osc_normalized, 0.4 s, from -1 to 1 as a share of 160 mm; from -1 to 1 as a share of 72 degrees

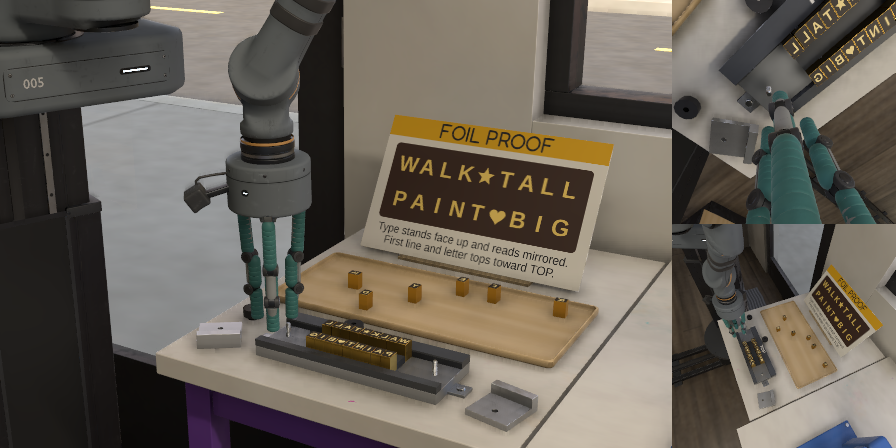R 346 181 59, 1 1 -100, 91 42 1, 33. Camera 1333 -431 587, -77 55 -34, 58 81 -1

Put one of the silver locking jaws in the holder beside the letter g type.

[-0.207, -0.135, -0.007, -0.001, 0.003, 0.022, 0.48]
